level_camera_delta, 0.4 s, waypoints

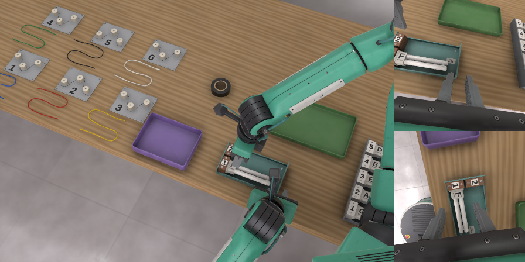R 92 1126 622, -13 99 6, 39 -1 92, 52. L 185 1148 520, 29 70 65, 92 0 -40, 22. Camera 1229, -2 85 53, 100 2 0

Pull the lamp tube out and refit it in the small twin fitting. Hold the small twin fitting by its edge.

R495528500500500500500 L502521512
